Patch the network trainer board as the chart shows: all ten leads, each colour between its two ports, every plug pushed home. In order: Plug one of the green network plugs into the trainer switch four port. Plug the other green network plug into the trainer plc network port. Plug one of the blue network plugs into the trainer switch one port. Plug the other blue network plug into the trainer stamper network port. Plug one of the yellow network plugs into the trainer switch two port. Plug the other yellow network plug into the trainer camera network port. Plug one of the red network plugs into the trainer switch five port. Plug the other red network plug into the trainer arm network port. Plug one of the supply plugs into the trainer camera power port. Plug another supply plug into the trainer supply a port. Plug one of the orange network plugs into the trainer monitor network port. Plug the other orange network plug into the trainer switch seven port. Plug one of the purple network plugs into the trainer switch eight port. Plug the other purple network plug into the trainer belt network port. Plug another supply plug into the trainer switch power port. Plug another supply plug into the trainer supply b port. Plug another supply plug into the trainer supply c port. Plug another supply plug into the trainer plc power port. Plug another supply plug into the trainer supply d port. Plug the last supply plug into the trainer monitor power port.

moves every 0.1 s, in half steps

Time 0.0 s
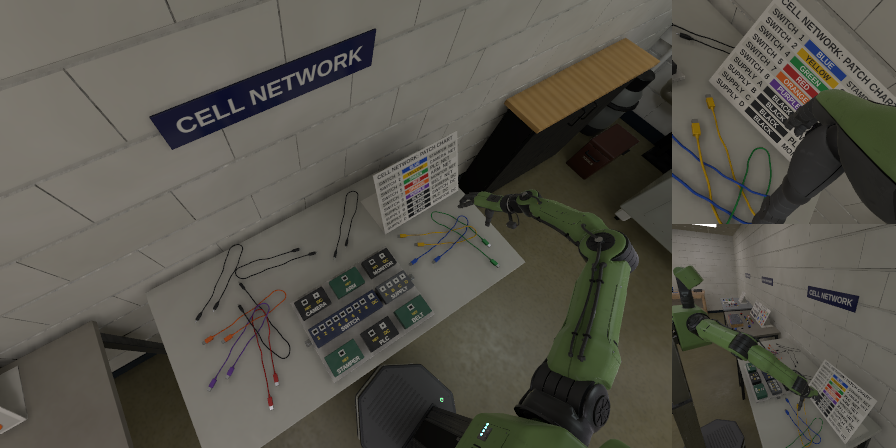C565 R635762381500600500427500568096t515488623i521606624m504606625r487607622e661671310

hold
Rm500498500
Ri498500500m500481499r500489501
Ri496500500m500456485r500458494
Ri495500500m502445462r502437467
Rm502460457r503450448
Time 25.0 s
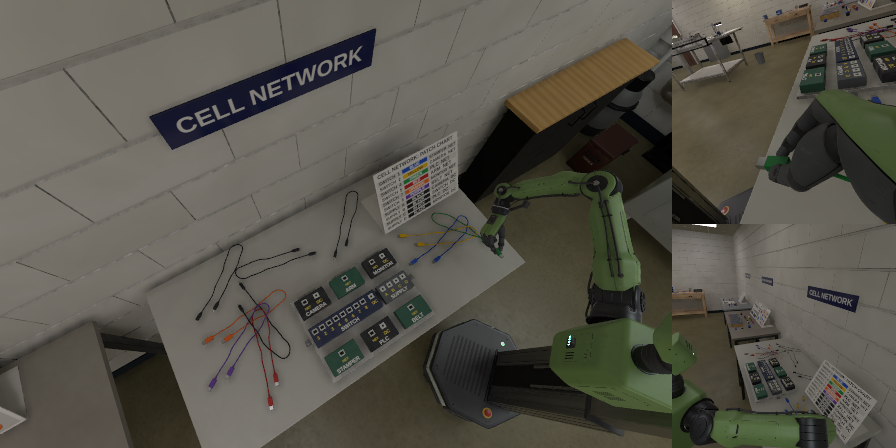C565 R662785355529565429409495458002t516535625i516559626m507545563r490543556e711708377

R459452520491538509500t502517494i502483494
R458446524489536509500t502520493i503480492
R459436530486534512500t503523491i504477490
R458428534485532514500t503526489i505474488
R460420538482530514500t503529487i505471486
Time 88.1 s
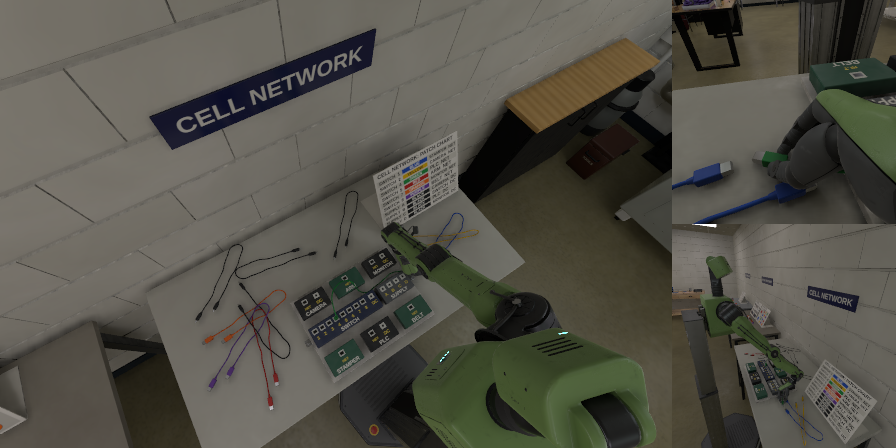C565 R593813346558582507510502400000t519538624i517562625m506544570r490540561e577723322

Rt500510497i500490497m500500497r500500497
Rt501512496i501488497m500500497r500501497
Rt501514495i502487496m500500497
R500498502500498500500t502521492i503481493m500500497r500501498
R499488504500498498500t503530485i505472487m500500497r500501498
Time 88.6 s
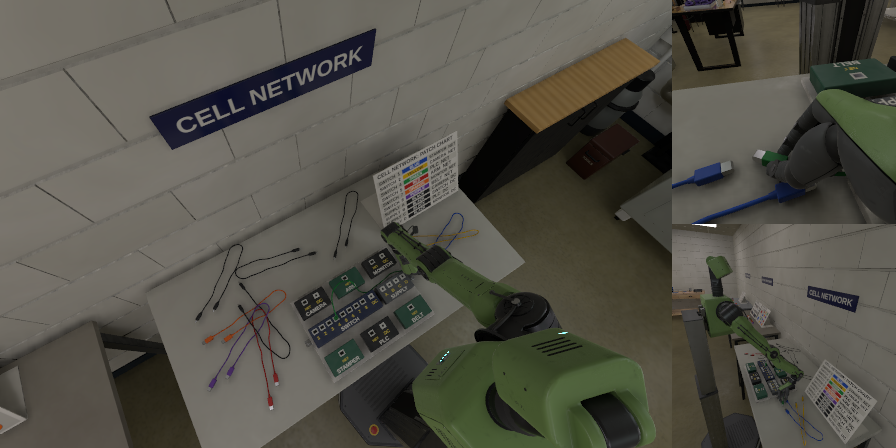C565 R593812346558581507510502401000t521538624i515561625m506544565r490542558e578724321

R500474502499498496500t501524489i504477490m500501498
R500462498495500493500t499518493i503482493m500501498r500501498
R502454500494504490500t497519492i504479492r500501499
R501448513495510487500t497522491i504476490
R501454525501514488500t498525488i505473488
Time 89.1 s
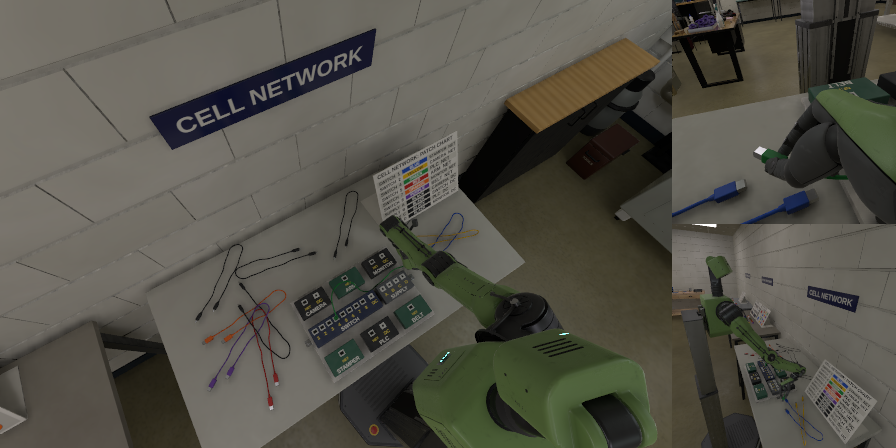C565 R593800348565576502506498400000t523539624i515562625m506545563r490543556e582728318

R502476535516512491500t497520492i504479492
R506496536529506498500t496512496i502486495m500501499
R506504526534500502500
R503504513536496506500
R504500501535492508500t498513495
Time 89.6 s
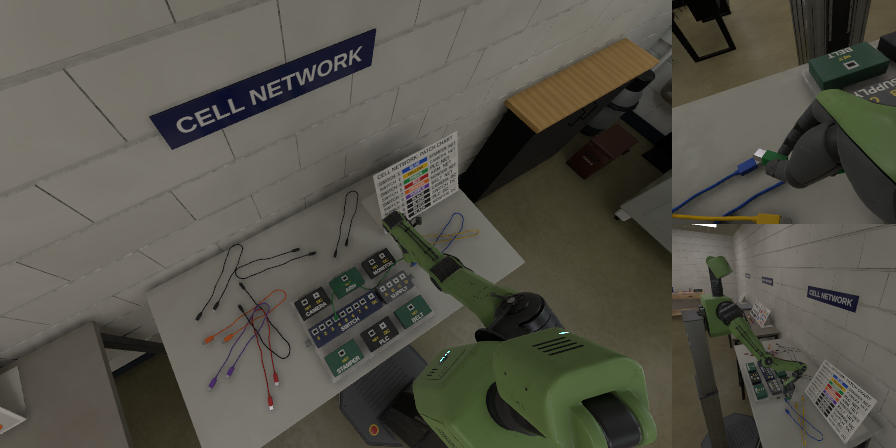C565 R594799356564574522503525403001t521538624i515562625m506546562r490543556e589731315

R509496490535492510500t499516494i503484495
R511492478533492509500t499520492i503481493
R514488473530490511500t500523490i504478491m500499501
R514484473532490513500t500525489i505475489
R512484474531492515500t500527487i505472487
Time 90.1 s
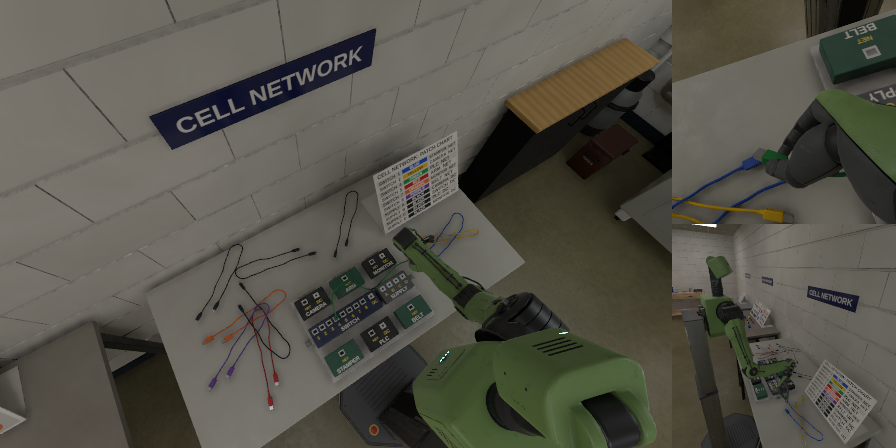C565 R596796350553569549507554416000t522539624i515561625m506545563r490543556e607740296

R511486480531492515500t500528486i506471486
R507486487531494517500
R503484488530496519500t499525488i505474488
R501478488530496521500t498524489
R499468487530496521500t496516494i503481493m500501499
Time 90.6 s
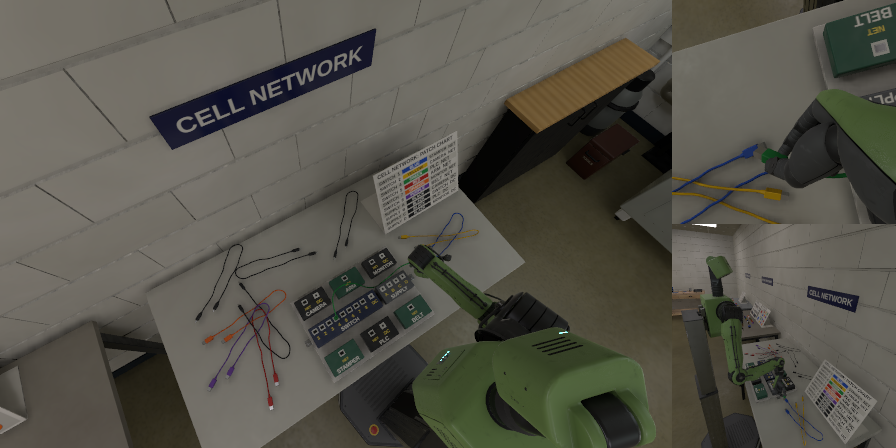C565 R597791347538560570498576436000t523539624i515561625m506545563r490543556e624740282

R493462484528498523500t496511496i502486495
R486456482527498525500
R478450479524498528500i502486496
R469446473520500529500t497514495i502485495m500500501
R462444467518500531500t498517493i503482493
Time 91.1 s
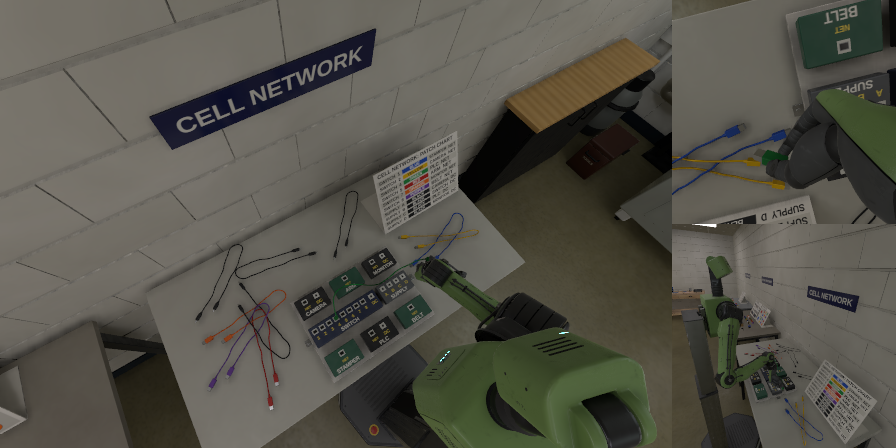C565 R590777342524551583478586454001t521538624i515562625m507546562r490543556e636735272

R459440464515500532500t499517494
R459436462513500534500
R461436464511502531500t500520492i504479492
R471448473508502527500t500524490i504476490
R485474486t501526488i505474488
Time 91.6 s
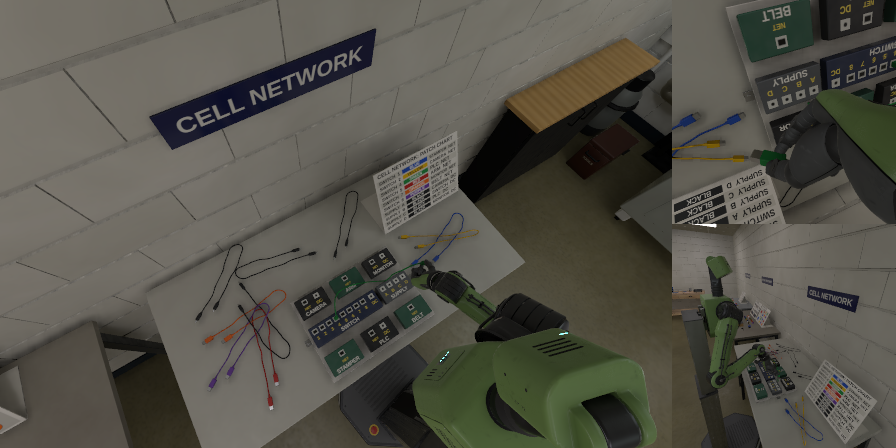C565 R581761333511547588454581463001t521538624i524561626m507546563r490543556e641732262

Ri501472487
R500500502t503519492i495479491m500500499
Rt503513495i500486495
Ri502487496
Rt499512496
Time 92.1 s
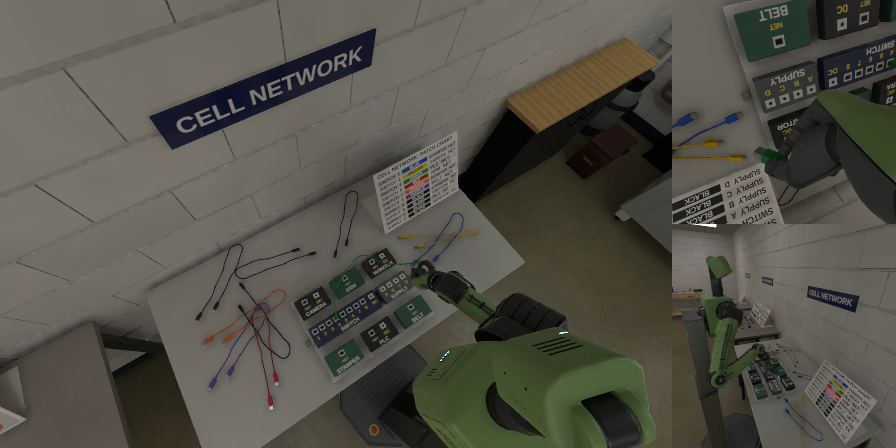C565 R581761333511547588454581463000t523538624i515562625m507546562r490543556e641732262

hold
hold
hold
hold
hold
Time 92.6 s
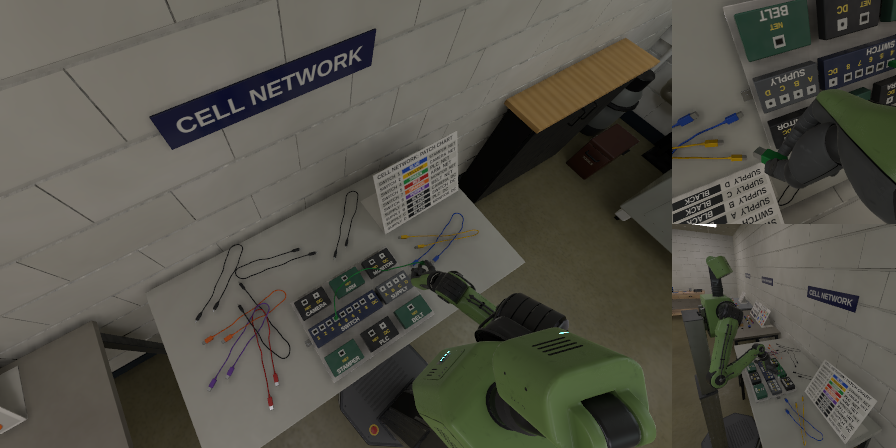C565 R581761333511547588454581463001t523538624i515562625m507546562r490543556e641732262

hold
hold
hold
hold
hold
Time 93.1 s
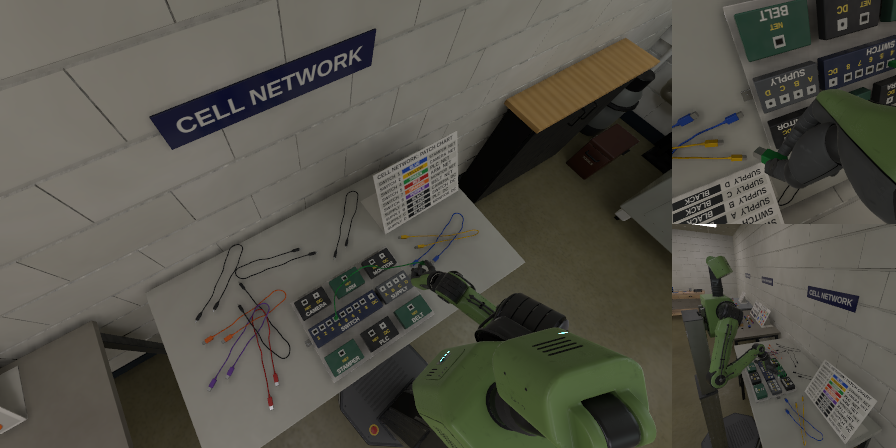C565 R581761333511547588454581463001t523538624i515562625m507546562r490543556e641732262

hold
hold
hold
hold
Rt497512496m500500501
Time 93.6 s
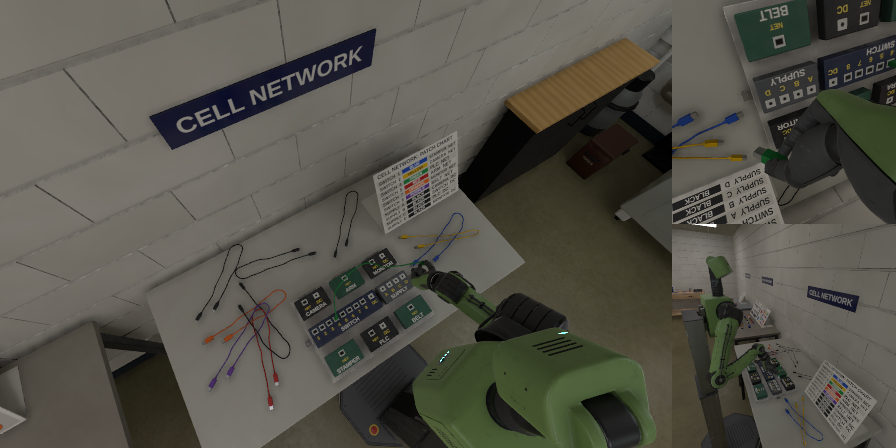C565 R581761333511547588454581463001t523538624i515562625m507546562r490543556e641732262

hold
hold
hold
hold
hold
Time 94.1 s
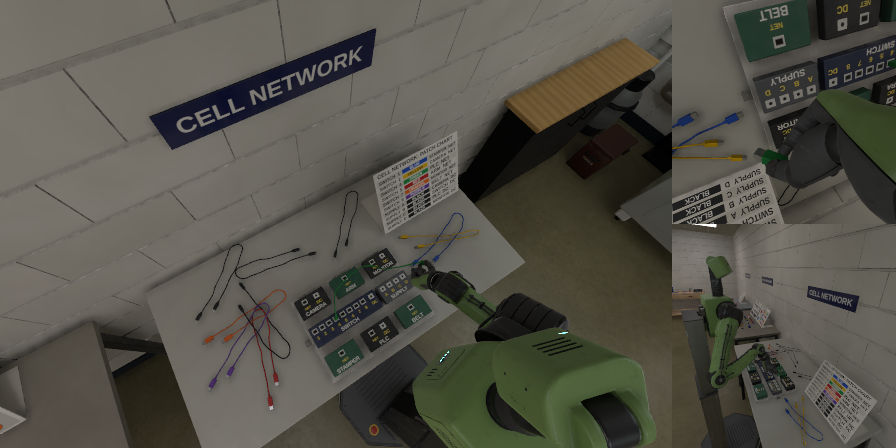C565 R581761333511547588454581463001t521538624i515562625m507545563r490543556e641732262

hold
hold
Rt500513495i502486495
hold
hold
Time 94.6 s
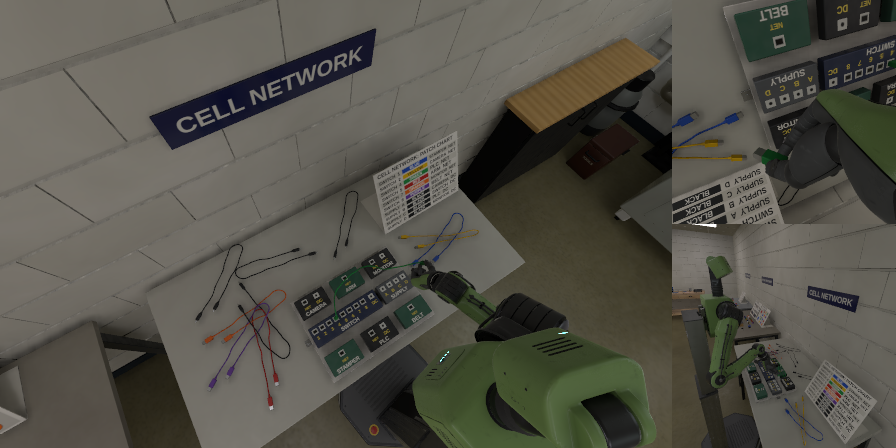C565 R581761333511547588454581463001t522538624i515562625m507545563r490543556e641732262

hold
hold
hold
hold
hold
hold
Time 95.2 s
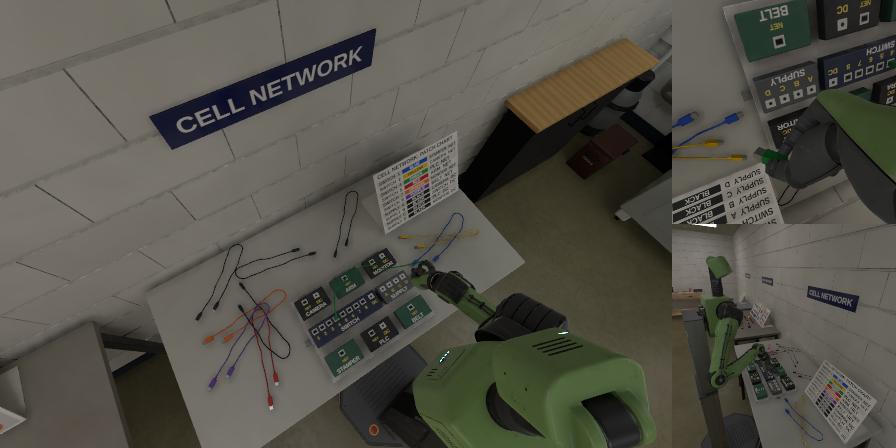C565 R581761333511547588454581463001t522538624i515562625m507545563r490543556e641732262

hold
hold
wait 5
B497500506
B492500517
Rt499512496 B486500532
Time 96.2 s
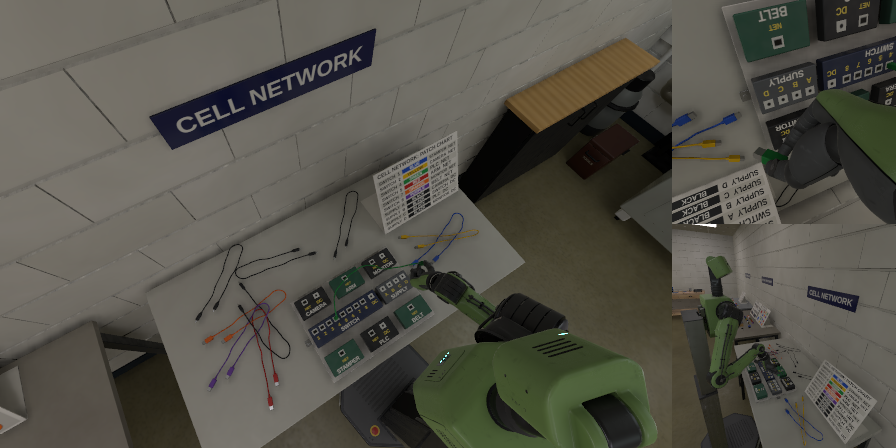C565 R579762332509547588455581462001t522538624i515562625m507545563r490543556e641732262

R501498496 B480499545
R499498496 B475499557
B471498564
B468498570
R500500500 B467498572
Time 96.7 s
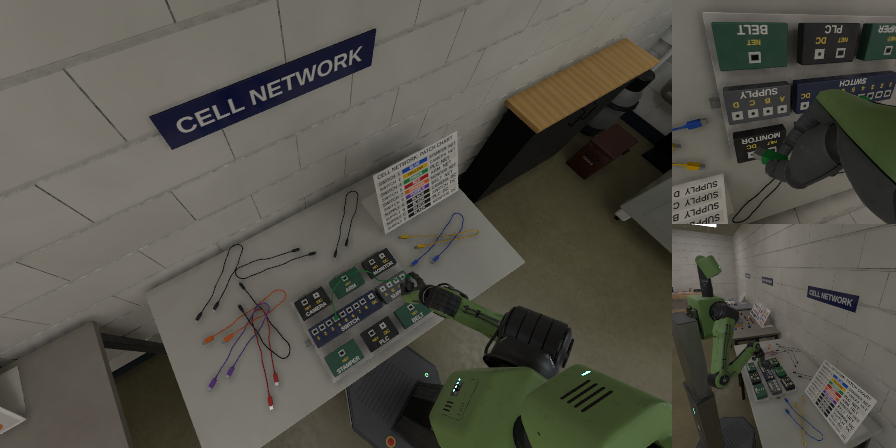C565 R567761320490547588464581453001t522538624i515562625m507545563r490543556e642732265

B467498572
B468498570
B471498564
B476498555
B481499542
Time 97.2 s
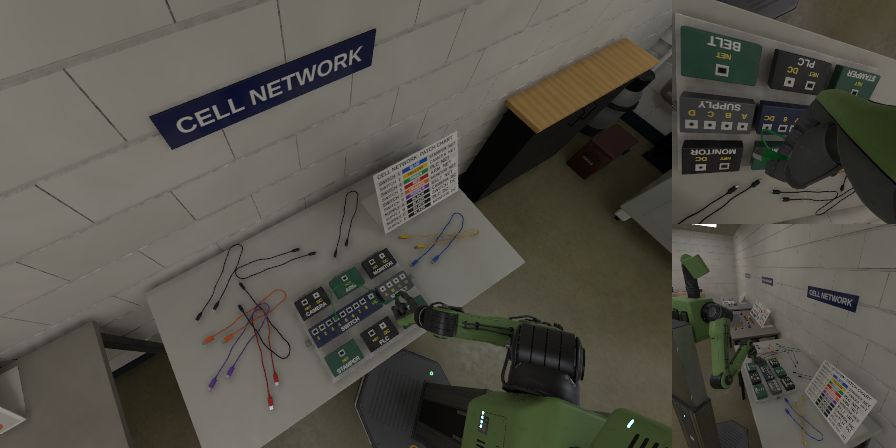C565 R556761304468547583477581446001t522538624i515562625m507545563r490543556e643733270

R499502502 B486499528
B492500516
B498500510
R500500500 B500500519
R497500500 B500500536
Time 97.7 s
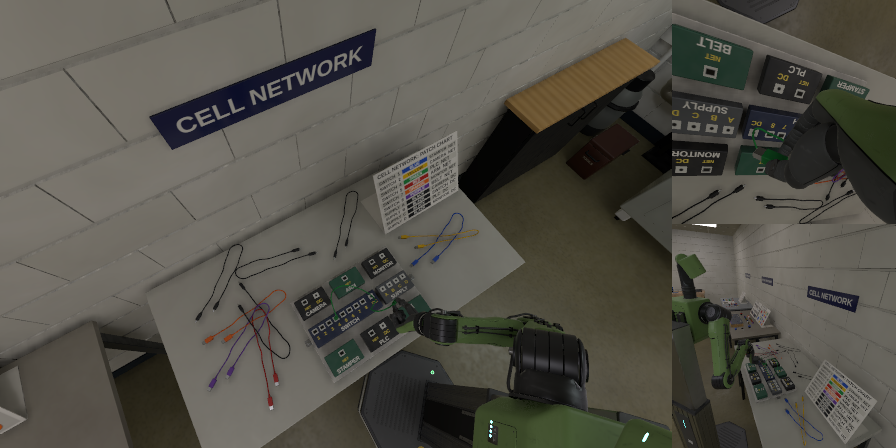C565 R553761299462547580481581444001t522538624i515561625m507545563r490543556e642732272

B500500547
B501500544
B500500530
hold
R503500500
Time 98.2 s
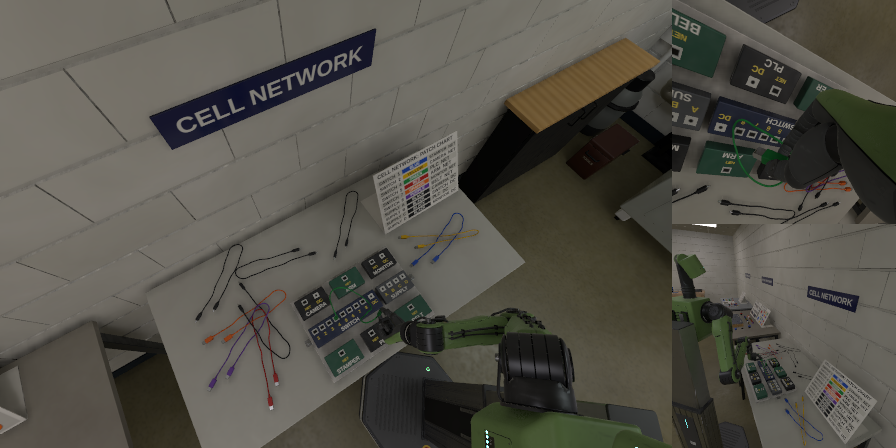C565 R541761291452547575489581442001t522538624i515561625m507545563r490543556e634732276

hold
hold
hold
hold
hold
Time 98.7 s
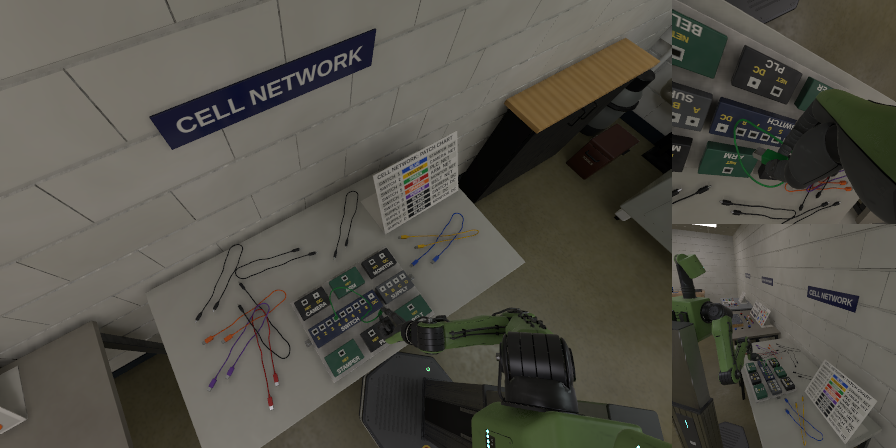C565 R542761292453547575488581442001t522538624i515561625m507545563r490543556e634732276

hold
hold
hold
hold
hold
R502506483491504512500
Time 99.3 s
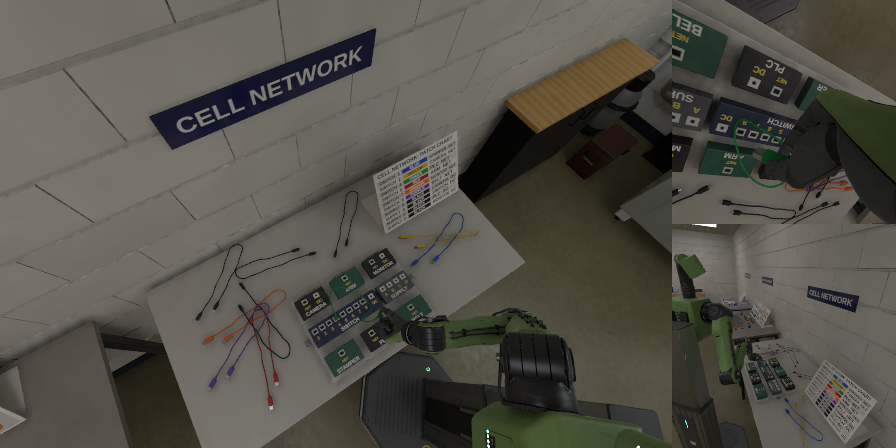C565 R542761291452547574487580442001t522538624i515561625m507545563r490543556e634732276

R506512468483508523500
R508510461481510527500t499514496i502484495
R510506460479508529500t499517494i503481493
R511502461478508527500t499512496i502486496
R514500462478510527500t500515494i503483494
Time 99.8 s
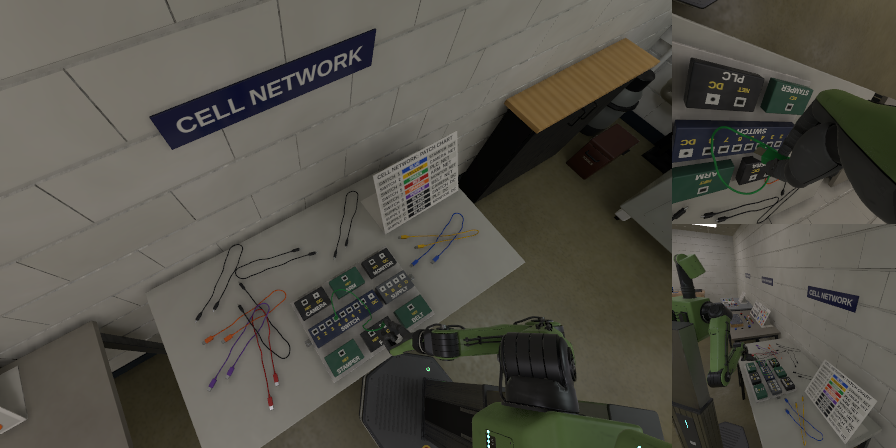C565 R544763281447548570463561430001t522538625i515561625m507545563r490543556e646726268

R518498458478510527500t499514495i502485495
R526494458479510526500
R531488461479510526500t498512496i502486495
R527486469479512526500
R506500488476516518500
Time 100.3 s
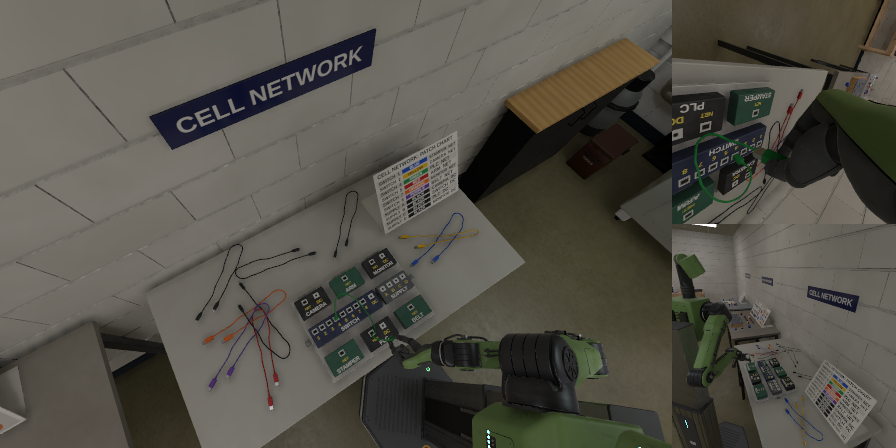C565 R550761271443549566443535426001t522538624i515561625m507545563r490543556e660715256

R482516506473518511500
R466526521471518505500
R462530529473520501500
R470530530473520501500
R479528526473520501500
